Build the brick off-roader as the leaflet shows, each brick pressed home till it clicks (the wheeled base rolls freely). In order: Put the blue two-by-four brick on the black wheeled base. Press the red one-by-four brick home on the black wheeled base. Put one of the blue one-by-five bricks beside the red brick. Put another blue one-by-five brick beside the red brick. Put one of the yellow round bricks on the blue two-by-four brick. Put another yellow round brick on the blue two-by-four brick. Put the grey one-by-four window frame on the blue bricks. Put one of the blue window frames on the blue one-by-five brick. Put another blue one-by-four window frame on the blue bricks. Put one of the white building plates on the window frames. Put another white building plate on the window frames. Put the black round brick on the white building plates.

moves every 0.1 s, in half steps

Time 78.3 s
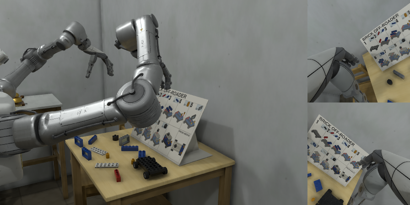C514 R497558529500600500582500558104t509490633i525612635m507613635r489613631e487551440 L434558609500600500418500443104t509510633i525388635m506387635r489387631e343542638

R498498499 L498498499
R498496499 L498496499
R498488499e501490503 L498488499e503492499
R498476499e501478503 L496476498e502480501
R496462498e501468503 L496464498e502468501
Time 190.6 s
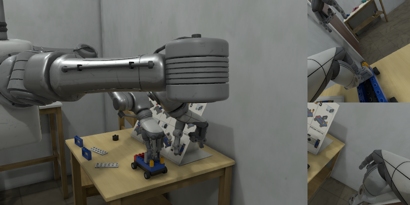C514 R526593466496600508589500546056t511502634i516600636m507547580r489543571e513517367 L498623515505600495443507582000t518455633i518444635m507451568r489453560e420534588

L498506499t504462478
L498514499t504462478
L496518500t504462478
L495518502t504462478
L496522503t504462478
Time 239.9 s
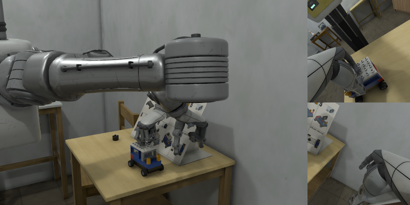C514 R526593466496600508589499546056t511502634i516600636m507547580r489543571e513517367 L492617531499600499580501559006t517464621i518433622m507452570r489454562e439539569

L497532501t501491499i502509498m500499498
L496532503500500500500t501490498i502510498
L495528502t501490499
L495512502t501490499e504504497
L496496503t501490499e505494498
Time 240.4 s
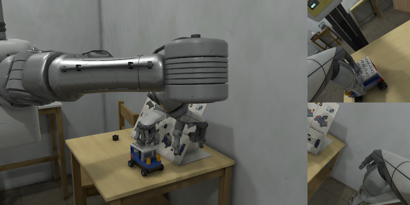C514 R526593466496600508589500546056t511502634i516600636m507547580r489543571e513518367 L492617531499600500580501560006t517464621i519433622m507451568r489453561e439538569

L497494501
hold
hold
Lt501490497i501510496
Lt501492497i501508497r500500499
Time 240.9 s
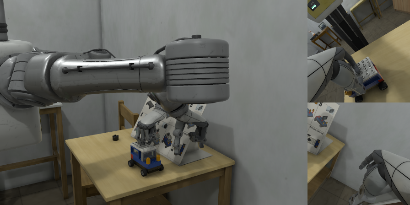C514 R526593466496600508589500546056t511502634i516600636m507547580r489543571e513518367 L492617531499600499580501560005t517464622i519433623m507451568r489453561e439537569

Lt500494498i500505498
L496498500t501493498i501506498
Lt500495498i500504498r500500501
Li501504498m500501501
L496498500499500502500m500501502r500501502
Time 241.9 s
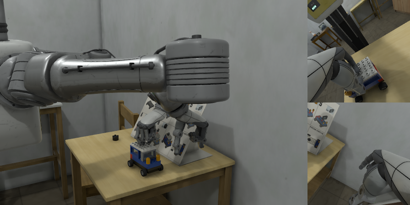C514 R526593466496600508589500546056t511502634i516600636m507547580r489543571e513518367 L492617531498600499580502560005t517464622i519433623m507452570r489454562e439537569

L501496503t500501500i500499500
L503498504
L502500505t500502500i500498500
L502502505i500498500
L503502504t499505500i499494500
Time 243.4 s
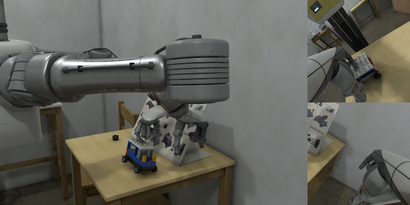C514 R526593466496600508589500546056t511502634i516600636m507547580r489543571e513518367 L494613533498600499580502560029t515478622i516414624m507453580r489457571e439536568

Li500503500
Li500503500
hold
hold
Li500501500
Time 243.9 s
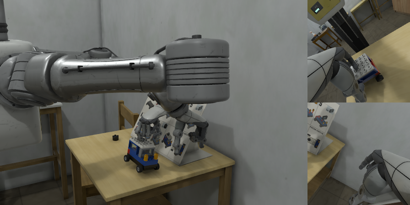C514 R526593466496600508589500546056t511502634i516600636m507547580r489543571e513518367 L494613533498600499580502560027t515479622i516419624m507453580r489456571e439536569

hold
L497502501
L497512501
L497518501
L496516500e505508491
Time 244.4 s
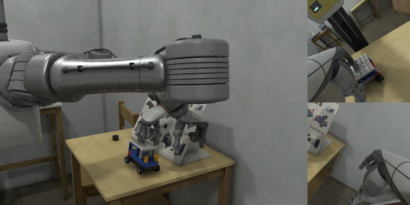C514 R526593466496600508589500546056t511502634i516600636m507547580r489543571e513518367 L494615533498600499580502560026t515479622i517419624m507453580r489456571e440537568

L496512500i500499499
L497508501
hold
L499506502i500501501
hold
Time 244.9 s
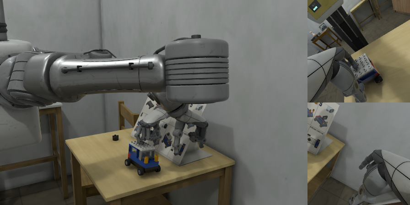C514 R526593466496600508589500546056t511502634i516600636m507547580r489543571e513518367 L494616533498600499580503559027t515479622i517417622m507453580r489456571e440538567

Li500502502
hold
Lt499505503i499496506
L500508504t499506503i500494507
L503508506t499505503i500494507
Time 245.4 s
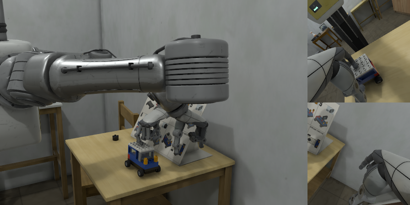C514 R526593466496600508589500546056t511502634i516600636m507547580r489543571e513518367 L494616533497600499580503559034t514482624i516411627m507453580r489456571e440538567

L503510506i500499505
Li501504503
L501510503i501506502
L499508502i501508501
L499504502i501509501
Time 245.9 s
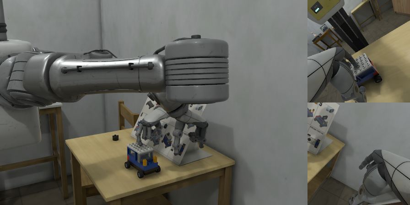C514 R526593466496600508589500546056t511502634i516600636m507547580r489543571e513518367 L495615533496600498580504559039t514484626i515406630m507453580r489456571e441538566

L498498504i501511500
L498492504i501512499
L499488502
L499484502i501507499
L497486501i501503499
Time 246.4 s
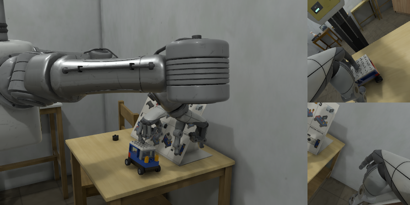C514 R526593466496600508589500546056t511502634i516600636m507547580r489543571e513518367 L495613534498600499580503560033t514485626i516417629m507453580r489456571e440536568

L496490500i501501499
Li500496498
Li499495498
Li499496499
L494494508501498498500t501497496i499501497
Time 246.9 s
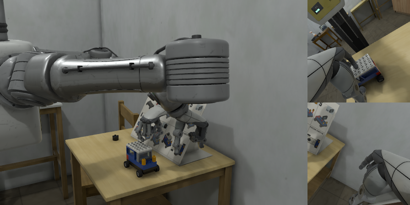C514 R526593466496600508589500546056t511502634i516600636m507547580r489543571e513518367 L495612534498600499580502560035t514485626i516414627m507453580r489456571e440536568

L484484521501496498500t501493497i500505497
L471480543500492500500t502491497i501508497e470482536
L456486567500490500500t501491499i501510499e455484551
L444496586500488500500i501510500e443492561
L439504595500486500500t501496500i501505500e436498561
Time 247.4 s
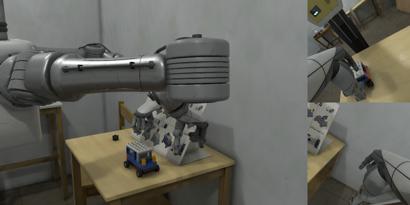C514 R526593466496600508589500546056t511502634i516600636m507547580r489543571e513518367 L487610547499600500576501565018t516474622i517426624m507453580r489456571e430532580

L437508598500484500500t501496500i501504500e431498559
L436512600500484500500e432500552
L436516600500486500500t499500500i500501500e433504546
L436518600500486500500t500495499i500506498m500500498r500500499e439506538
L437520598500486500500t500499500i500501500m500499500r500501500
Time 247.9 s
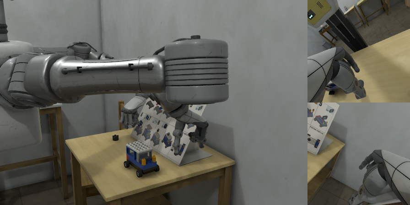C514 R526593466496600508589500546056t511502634i516600636m507547580r489543571e513518366 L471613573500600499566501575012t516470622i518431623m507453580r489456571e411531594

L437524598502484501500t500498500i500502500r500501500
L438530596502484501500i500498501m500500501r500500501
L441532595502486501500e462516516
L445538588501486498500e471516512
L452542574501488498500
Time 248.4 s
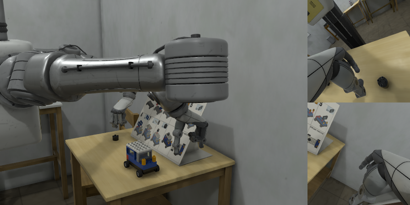C514 R526593466496600508589500546056t511502634i516600636m507547580r489543571e513518367 L456622598500600499555501583010t517468622i518431624m507453580r489457572e397535600

L462544555503490499500
L476540533502492501500
L488528514
L495512504
hold
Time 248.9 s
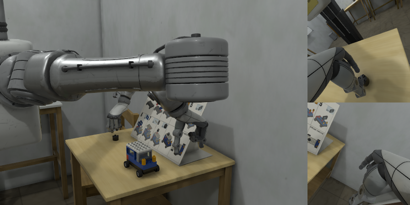C514 R526593466496600508589500546056t511502634i516600636m507547580r489543571e513517367 L450630606500600499550501587010t517468622i518431624m507453580r489457572e395541600

hold
hold
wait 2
L501498498
hold
L499498497
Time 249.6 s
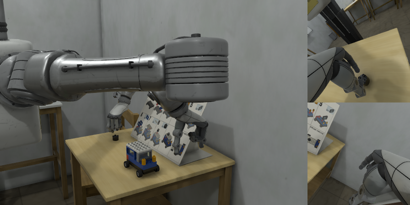C514 R526593466496600508589500546056t511502634i516600636m507547580r489543571e513517367 L451630606500600500550500586010t517468622i518431624m507453580r489457572e395540600

hold
hold
L502512496
L505524494
L504524493
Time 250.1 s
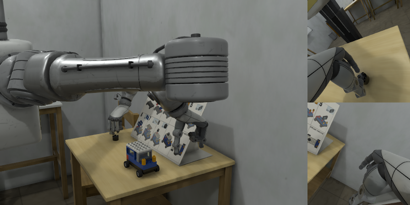C514 R526593466496600508589500546056t511502634i516600636m507547580r489543571e513517367 L452634606500600500550500586010t517468622i518431624m507453580r489457572e397542599

L500516496
L498510499
L498506499
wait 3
L498500499t500497500i500503500
Lt501496500i500505500
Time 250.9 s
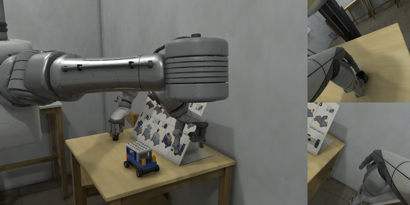C514 R526593466496600508589500546056t511502634i516600636m507547580r489543571e513517367 L452636605500600500550500586010t517468622i518431624m507453580r489457572e398545599

hold
Lt500499500i500501500r500500499
L498500499t500496499i500504498m500500499r500500498
Lt500493498i501507497m500500496r500500497
Lt500493498r500500497
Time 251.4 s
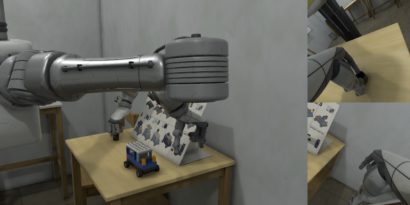C514 R526593466496600508589500546056t511502634i516600636m507547580r489543571e513517367 L452636605500600500550500586005t517465622i518434623m507453577r489457569e398545599

L496494498t500494498m500500496r500500497
L497476496501502498500t500497499i500503499m500500497r500500497
L503454490501504498500t500497499m500500497r500500497e502468505
L511438465500508500500t500497499m500500497r500499497
L523430440500512500500t500497499m500499498
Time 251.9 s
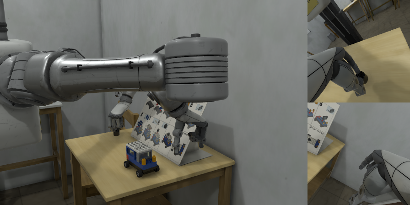C514 R526593466496600508589500546056t511502634i516600636m507547580r489543571e513518367 L454626601500600500554499584006t517465622i518434623m507453572r489456565e396538600

L532434417500516500500t500496499i501504499r500499499
L537442404499516502500t500495499i501505498m500499499r500499499
L540452397499516502500m500500498r500499498e545478483
L541460395497516501500t500494498i501506497m500500497r500499498e552482478
L541466393498516499500t500493498i501507497r500499498e560486473
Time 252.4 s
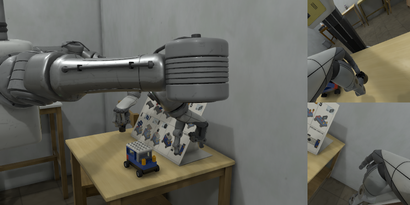C514 R526593466496600508589500546056t511502634i516600636m507547580r489543571e513518367 L463614578500600501565500576006t517465622i519434623m507452570r489455562e403531598

L542470391498516499500t500494498i501506498m500499498r500499498e561490469
L542474391500516500500t500494498i501505498e563496465
L542476391500516500500t500495498i501504498e566500460
L542480389498516499500t500497499i500503499m500501502r500500501e570502453
L542488391497516501500m500501503r500501502e574504446
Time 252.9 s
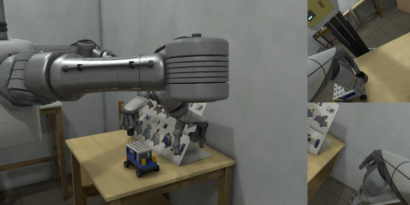C514 R526593466496600508589500546056t511502634i516600636m507547580r489543571e513517367 L476607546500600501576500565006t517465622i518434624m507452569r489454561e420528588

L538494402498514499500r500501503
L532500417498512499500m500500502
L520508445498510499500
L508516468
L502514488
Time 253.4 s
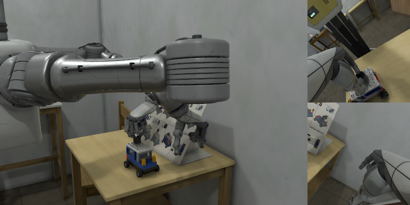C514 R526593466496600508589500546056t511502634i516600636m507547580r489543571e513518367 L482609530500600500581500558006t517465622i518434624m507452572r489455564e432531578

hold
L497498501
hold
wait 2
L496498503
hold
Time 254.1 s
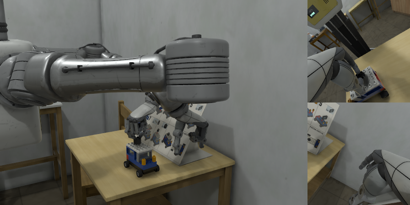C514 R526593466496600508589500546056t511502634i516600636m507547580r489543571e513518367 L483610530500600500581500558006t517465622i518434624m507452572r489455564e432532577

hold
hold
L496500500503500504500
L493502501503500508500
L496502500
L498504499
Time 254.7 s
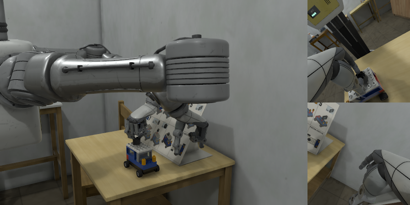C514 R526593466496600508589500546056t511502634i516600636m507547580r489543571e513518367 L482610530496600501581503558006t517465622i518434624m507452572r489455564e433533576

hold
L496502500
hold
L497500501
L497500501
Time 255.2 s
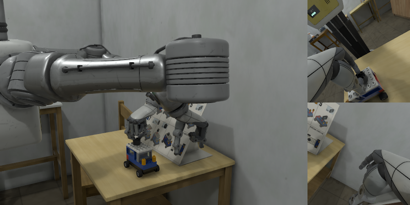C514 R526593466496600508589500546056t511502634i516600636m507547580r489543571e513518367 L482611530496600501581503558006t517465622i518434624m507452572r489455564e433533576

L496500500
Lt500496499i501505498e505498496
L497502501t500495498i501505497m500500499r500500499
Lt500494498i501506497m500500498r500499498
Lt500494498i501507497m500499497
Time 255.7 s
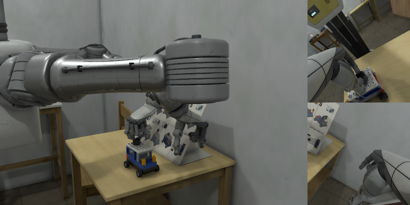C514 R526593466496600508589500546056t511502634i516600636m507547580r489543571e513518367 L482611530496600501581503558006t517465622i518434623m507452570r489454562e433532576

Lt500493498i501508497r500499498
Lt500493498
Lt500493498m500500499
L497508501t500493498
L497518501
L496522500
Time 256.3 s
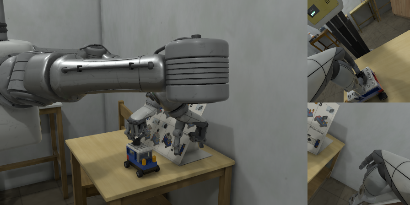C514 R526593466496600508589500546056t511502634i516600636m507547580r489543571e513518367 L482612530496600501581502558006t517465622i518434623m507451568r489453561e434533576

L496524500
L496526503
L496528503
hold
L496524503
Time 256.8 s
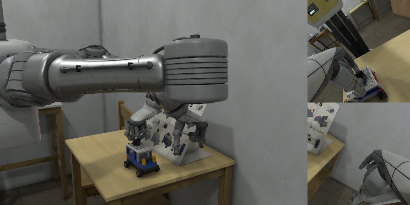C514 R526593466496600508589499546056t511502634i516600636m507547580r489543571e513518367 L482613530496600501581502558007t517466620i519435621m507451568r489453561e434534575

L496510503
L496498503
L496496503
hold
L496498500
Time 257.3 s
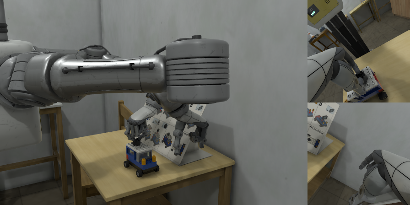C514 R526593466496600508589500546056t511502634i516600636m507547580r489543571e513518367 L482612530496600501581503558006t517465622i518435623m507451568r489453561e433534576

hold
Lt500494498i501506497
Lt500496499i500503499
Lt500497499m500501502r500501501
Lt500498499i500501499m500500501r500500501
L498498499t500499500i500501500m500500499r500499500
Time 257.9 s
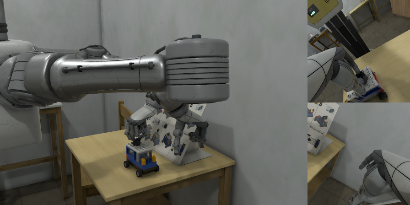C514 R526593466496600508589500546056t511502634i516600636m507547580r489543571e513518367 L482612530496600501581502558006t517465622i518435623m507452569r489454562e433534576

Lt500501500i500499500m500499499r500499499
Li500499500
L496500500t500502500i500498500
Lt500502500i500498500
Lt499506500i499493500r500501501
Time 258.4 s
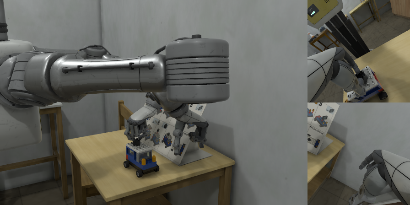C514 R526593466496600508589500546056t511502634i516600636m507547580r489543571e513518367 L482612530496600501581502558008t517466622i519434623m507451568r489453561e433534576

Lt498511500i498488500m500501505r500502505
L497498501t498515500i498483500m500501506r500503507
Lt499509500i498485500m500500506r500502507
L497494501t499503500i499496500m500500506r500501505e505496496
L497492501i500502500m500501505r500500503e505492496
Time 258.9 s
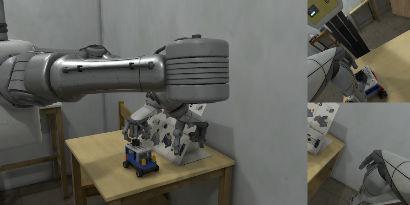C514 R526593466496600508589500546056t511502634i516600636m507547580r489543571e513518367 L482612530496600501581503558029t515480622i516416623m507452577r489456569e433533576

L497490501t500499500i500504500m500501504r500500502
L497486501
L497482501
L497482501m500500501
L498486499
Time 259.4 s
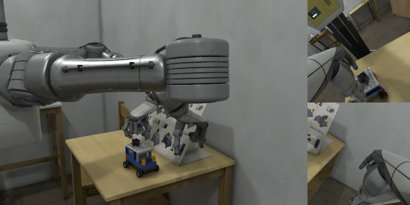C514 R526593466496600508589500546056t511502634i516600636m507547580r489543571e513518367 L482608530496600501581502558027t515479622i517419623m507453580r489456571e433531576

hold
hold
L496498500
hold
hold
L497480501500488500500t500501500
